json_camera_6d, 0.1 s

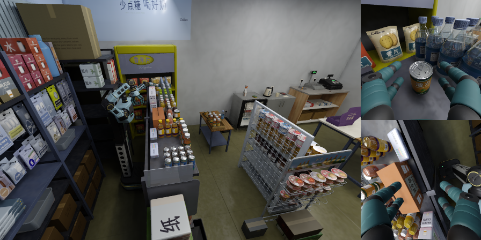R -436 -176 1564, 22 87 45, -95 9 30, 74, tips 18 -45 131, 19 45 131, -19 45 131, -19 -45 131. L -480 -638 2697, 49 -15 86, 86 26 -44, 73, tips 19 44 131, 19 -46 131, -19 -45 131, -19 45 131. Base. Camera 926, 0 -86 -50
{"right": {"position": [-0.436, -0.176, 1.564], "rotation": [-0.219, 0.490, -0.844, -0.951, 0.087, 0.298], "gripper": 0.074, "thumb": [0.018, -0.045, 0.131], "index": [0.019, 0.045, 0.131], "middle": [-0.019, 0.045, 0.131], "ring": [-0.019, -0.045, 0.131]}, "left": {"position": [-0.480, -0.638, 2.697], "rotation": [0.156, -0.955, -0.251, 0.859, 0.257, -0.443], "gripper": 0.073, "thumb": [0.019, 0.044, 0.131], "index": [0.019, -0.046, 0.131], "middle": [-0.019, -0.045, 0.131], "ring": [-0.019, 0.045, 0.131]}, "base": [0.000, 0.000, 0.000]}

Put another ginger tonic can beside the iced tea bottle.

{"right": {"position": [-0.436, -0.176, 1.564], "rotation": [-0.219, 0.490, -0.843, -0.951, 0.086, 0.298], "gripper": 0.074, "thumb": [0.018, -0.045, 0.131], "index": [0.019, 0.046, 0.131], "middle": [-0.019, 0.045, 0.131], "ring": [-0.019, -0.046, 0.131]}, "left": {"position": [-0.469, -0.623, 2.724], "rotation": [0.157, -0.955, -0.250, 0.859, 0.257, -0.443], "gripper": 0.063, "thumb": [0.019, 0.038, 0.131], "index": [0.019, -0.041, 0.131], "middle": [-0.019, -0.039, 0.131], "ring": [-0.019, 0.041, 0.131]}, "base": [0.000, 0.000, 0.000]}
